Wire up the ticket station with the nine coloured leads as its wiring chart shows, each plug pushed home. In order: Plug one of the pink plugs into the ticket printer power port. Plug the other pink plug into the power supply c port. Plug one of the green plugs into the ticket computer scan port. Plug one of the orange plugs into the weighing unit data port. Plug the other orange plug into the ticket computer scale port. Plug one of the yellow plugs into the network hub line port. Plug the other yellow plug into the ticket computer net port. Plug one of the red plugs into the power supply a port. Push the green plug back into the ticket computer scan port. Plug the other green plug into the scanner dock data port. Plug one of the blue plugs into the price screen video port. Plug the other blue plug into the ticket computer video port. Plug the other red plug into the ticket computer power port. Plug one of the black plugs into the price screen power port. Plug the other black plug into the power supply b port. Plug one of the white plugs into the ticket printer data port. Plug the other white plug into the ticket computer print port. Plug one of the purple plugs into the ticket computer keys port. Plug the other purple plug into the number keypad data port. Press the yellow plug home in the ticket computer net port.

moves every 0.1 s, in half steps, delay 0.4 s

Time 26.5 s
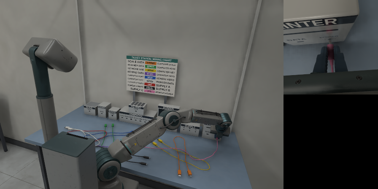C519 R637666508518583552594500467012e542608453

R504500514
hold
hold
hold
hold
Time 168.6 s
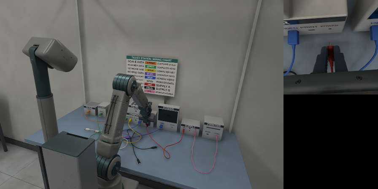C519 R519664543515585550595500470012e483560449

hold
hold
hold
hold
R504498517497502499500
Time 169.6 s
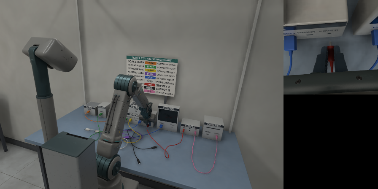C519 R520666546516586549595500469012e484561452

R506500520
R507500517
hold
hold
hold
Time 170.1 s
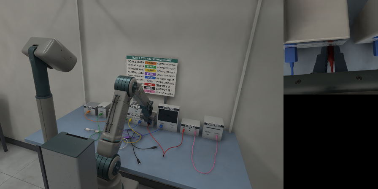C519 R521666550516587547595500468012e484563457

hold
hold
R501500504
R498500497
hold
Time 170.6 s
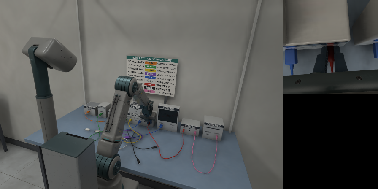C519 R522666551516587547595500468012e484564458

hold
R498498497498500501510
hold
hold
hold
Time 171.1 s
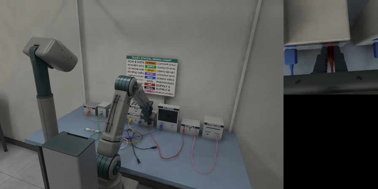C519 R522666551517586549595500468012e484563457

R499498496
R497476481500502500500
R491450458500506500500
R486432425500518500500
R486434396500532500505
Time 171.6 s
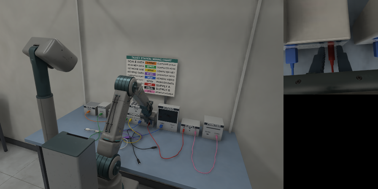C519 R521665550516586548595500468022e484563457

R488446376500544500500
R490464365498552501500
R492488361498556501500
R492510361498556501500
R492530371498552501500
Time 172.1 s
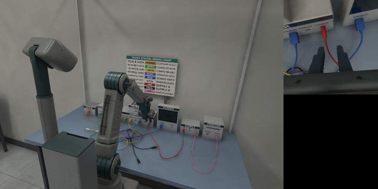C519 R519652533524586545588500453027e475555442

R491542386497546499500
R493552413497534499500
R495556441498524501500
R498548468
R498536487
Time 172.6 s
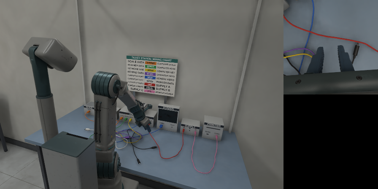C519 R517653498541586529557501418027e468550416

R499520498500502500500
hold
hold
R500500500
R503502498
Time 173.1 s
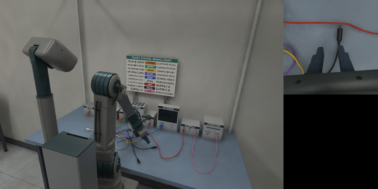C519 R516664487544587523545500411027e468550416

R518512495500510500500
R536524493499518498500
R544532495499520498500
R544534495500518500500
R535528498500512500500
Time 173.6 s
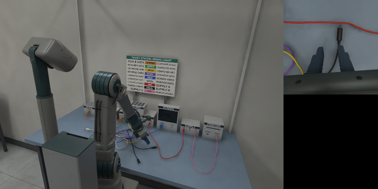C519 R516665487545587522544500410027e468550418

R526524502
R514514503
R506506501
hold
hold
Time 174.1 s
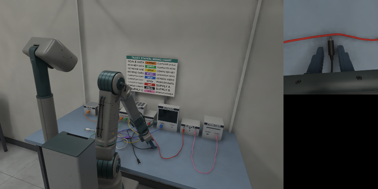C519 R526673486548587515530500405027e470552431

hold
R500500500500500500473
hold
hold
hold
hold
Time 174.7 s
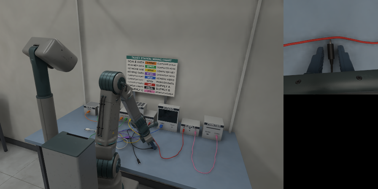C519 R528674487548587515530500405026e471553434

hold
R502468503
R508434512500498500500
R523418538501488502500
R540424567501478502500
R553440594500470500500
R561456603500466500500
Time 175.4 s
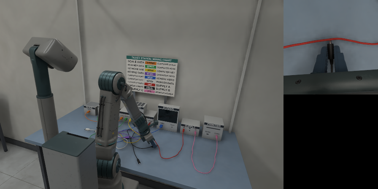C519 R528670487548587515530500405012e471552432

R566472610498460501500
R568482606500456500500
R570492591500446500500e576526543
R567504568500438500500e593528520
R556520530501436502500
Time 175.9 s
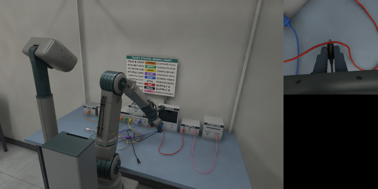C519 R540654508542587525551500414012e473553432

R539534505501440502500
R530546502500452500500
R526554514500468500500
R517548522500484500500
R509534518500494500500
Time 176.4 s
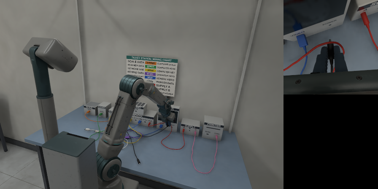C519 R556655525524588541586500449012e493559441

R502516511
hold
R500500500
hold
R499500503
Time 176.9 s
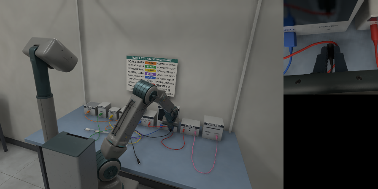C519 R561666529515588545595500468012e508566442

R504498514
R509496525
R512498528
R509500525
R508500523
R508500523
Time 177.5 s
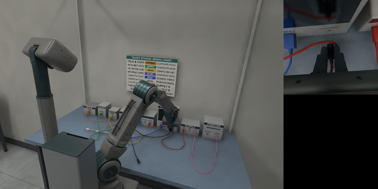C519 R561666530515588545595500468012e509567443

R507500522
hold
hold
hold
R502500506
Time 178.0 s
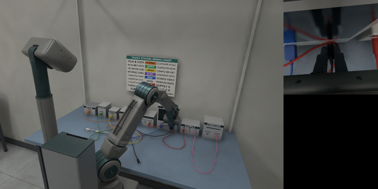C519 R563665535514589544595500468012e510570448

R499500498
R498500497
R498498497
hold
hold
R494498487
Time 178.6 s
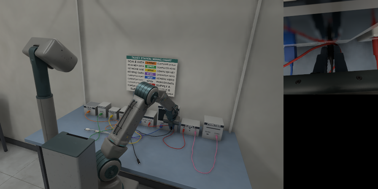C519 R563666535515588545595500467012e510569447

R491500475
R486500468
R490502473
R495502484
hold
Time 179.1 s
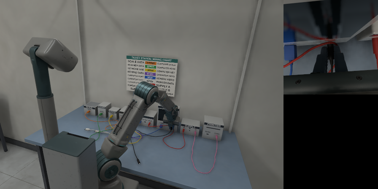C519 R562666534516588545595500467012e509569446

hold
hold
R500500500494500502500
R500498500491500504500
R501498502
hold
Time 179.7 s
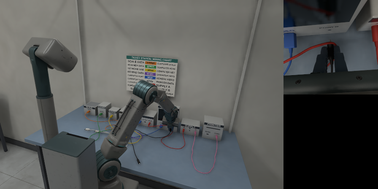C519 R560666529515588545595500468012e508566443

hold
hold
R506500513
R509500525499502498500
R511502531
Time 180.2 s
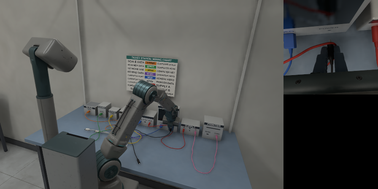C519 R561666529514590541595500468012e508567445

R509500528
R509498525
R510500527
R510500522
R507500514
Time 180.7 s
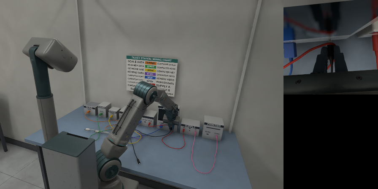C519 R562666534515590541594500467012e509569448

hold
hold
R503500505
R501500497
R499500496
hold
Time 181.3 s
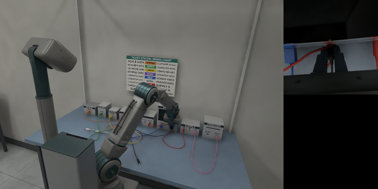C519 R563666536514591539594500467012e510571451

hold
R499500498498500501510
hold
hold
hold
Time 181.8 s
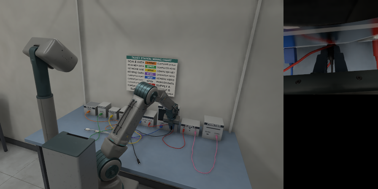C519 R563666536515590541594499467012e509570450

R495486489500502500500
R487460473498508501500
R472448451493524504500
R453456433488546508500
R439474423483562511505
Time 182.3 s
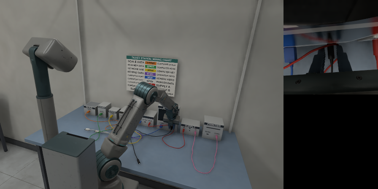C519 R563666535515590540594500467022e509570450

R435488420480568513500
R436498422482568517500
R436502425483568518500
R434500426488570518500
R434502429491572516500
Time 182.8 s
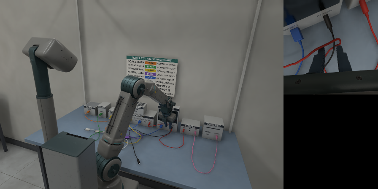C519 R552656520520594526577501436022e494561444

R433502427494572513500
R433502427497572507500
R435500428499572498500
R436500429498570489500
R441500429495570484500
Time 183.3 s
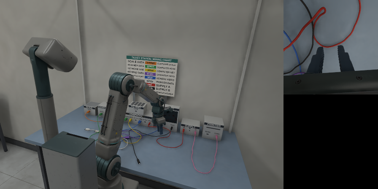C519 R536656501515599504525500403027e481555439

R442500430491568479500
R444498429487568477500
R443498428483568478500
R444502429482566481500
R444506434480562484500
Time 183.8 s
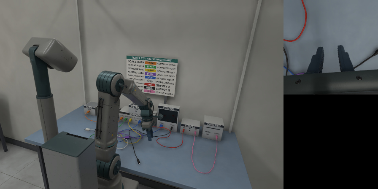C519 R519657482520598492462500408027e471551424

R450514442482554488500
R457528454484544491500
R472534468488530493500
R486536486493514497500
R495526496498504501500
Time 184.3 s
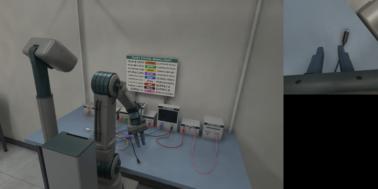C519 R505657464525590464418500443027e467551419

R499512498
hold
R500500500
hold
R502508496500504500500
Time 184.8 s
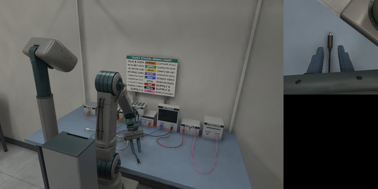C519 R500665458521587454409500459027e469551426

R508520487500512500500
R511532481500514500500
R512536478500512500500
R507532481500508500500
R506524487
R504516492
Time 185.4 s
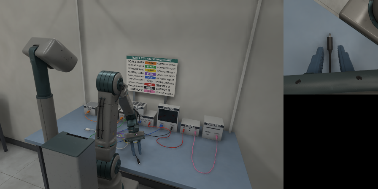C519 R501668456518587453407500464027e469552428

R502508496
hold
R499500498
R500500500500500500473
R500500500
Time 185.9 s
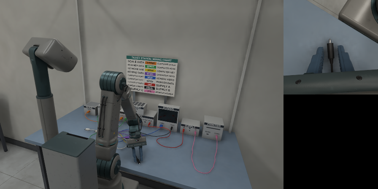C519 R502675453516587453405500468027e472553433

hold
hold
hold
hold
R501468502
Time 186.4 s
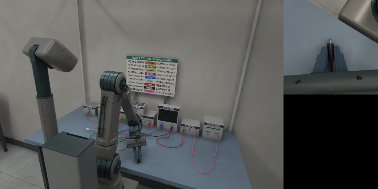C519 R502675453516587453405500468012e472553433

R505436504500496500500
R524416515507480503500
R547420531512464507500
R566442542516450509500
R574472550517442511500
R577492552516440513500
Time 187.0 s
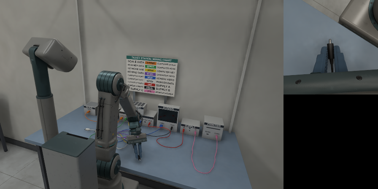C519 R503666453517587454406500466012e470552427

R576502553516438513500
R573504552515438516500
R572504551514438517500
R574504550508438516500
R574506550506438513500
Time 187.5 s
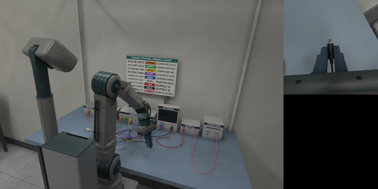C519 R521656465524594476432499426012e468551417

R575504551504436509500
R578504549502434506500
R578504549502434499500
R578504549502436492500
R578502549503436486500
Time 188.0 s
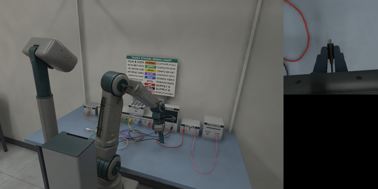C519 R540657478518598496482500402012e475552427

R578500549506438484500
R576502550509438482500e549516506
R575502551514438481500
R575502551515438483500
R573502552516438485500
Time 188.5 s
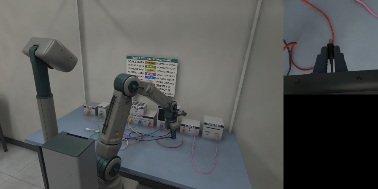C519 R560658491521597509539500408012e487557438

R571508556517440486500
R566516560518446491500
R555528557514458493500
R539534551511470495500
R521532539508484497500
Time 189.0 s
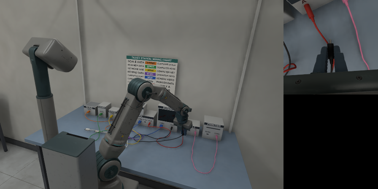C519 R580658505524591533582500442012e502562439

R509526525
R503516512
hold
hold
hold
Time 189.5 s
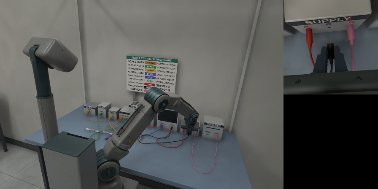C519 R591665517516586548594500467012e521574438

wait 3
R504494514497498499500
R510490527496498501500
R511494531
R509498525498500501500
R509498521
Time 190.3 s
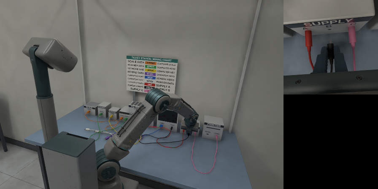C519 R591667518517586548594500467012e523575439

R508500523
R507500522
hold
hold
R501500504
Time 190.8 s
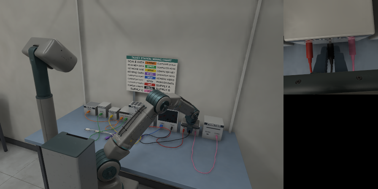C519 R593665524515588545595500468012e524578445

R498500497
hold
R498498497
R498498497
hold
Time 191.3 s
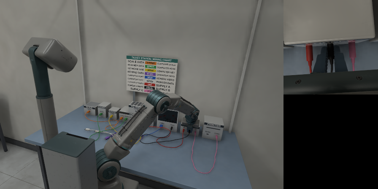C519 R594666525515588545595500468012e524579446

R498498497500498500510
hold
hold
hold
R496496498
R487474487
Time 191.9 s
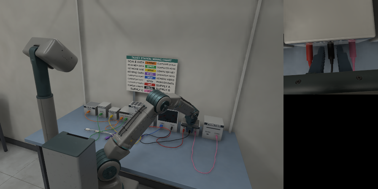C519 R594666524516587546595499468022e524578445

R468452478501494502500
R427450481501482502500
R387464493500472500509
R363482507500464500500
R356494511500462500500
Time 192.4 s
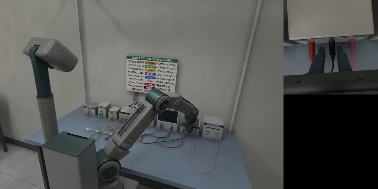C519 R592662523515587546595500469022e523577443

R360500513500462500500
R357500516499460503500
R357500516499460503500
R357500513501460502500
R356500514500460500500
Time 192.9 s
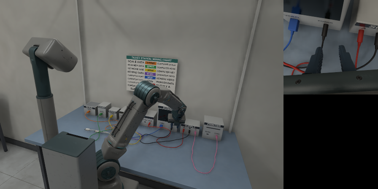C519 R561656522503587549600499496031e510565435

R357500513500462500500
R359500515499462503500
R359500512499462503500
R359500512501460502500
R357500513501460502500
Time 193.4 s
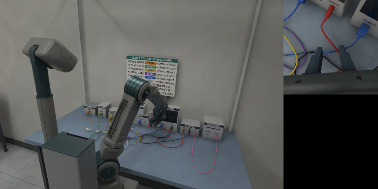C519 R524656526486587547595499531031e499559432

R359500512500462500500
R361500511500462500500
R361500511501462502500
R362500512499462503500
R360500513498460501500
